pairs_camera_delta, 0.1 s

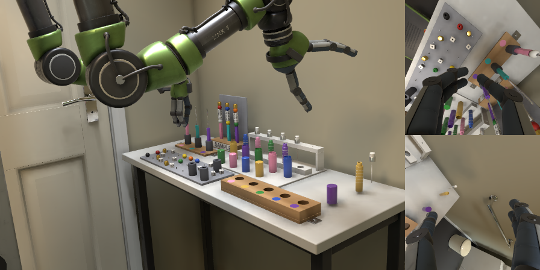R 274 -124 924, 81 45 38, 55 -80 -24, 126, tips 0 -75 146, 12 74 147, -12 74 147. L -66 -48 1454, 8 96 28, 41 -29 87, 15, tips 0 17 146, 12 -16 146, -12 -16 147. Base. Camera 416, -7 -97 -24

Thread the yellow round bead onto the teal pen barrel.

R: position x=+0 y=+0 z=+0 index index_x=+0 index_y=+0 index_z=+0 middle middle_x=+0 middle_y=+0 middle_z=+0 | L: position x=+1 y=+57 z=-35 rotation rx=-1.1 ry=+0.0 rz=+0.3 grip=-1 thumb thumb_x=+0 thumb_y=+0 thumb_z=+0 index index_x=+0 index_y=+0 index_z=+0 middle middle_x=+0 middle_y=+1 middle_z=+0 | base forward=+0 left=+0 turn_left=+0.0
